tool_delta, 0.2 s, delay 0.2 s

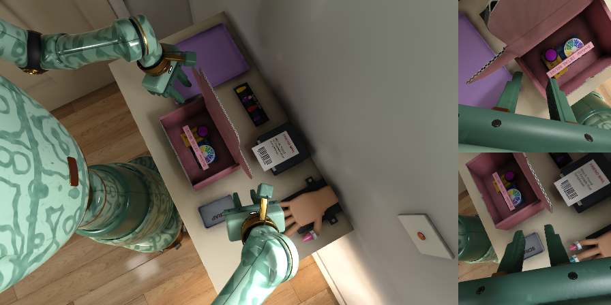R 34 676 44, -14 83 53, 98 5 18, 29. L -122 702 316, 30 95 -10, -36 2 -93, 35. Base. Camera 897, 0 98 21, 100 0 0

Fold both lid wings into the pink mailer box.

R511535519516514472500 L487455447484497546496 B500500500
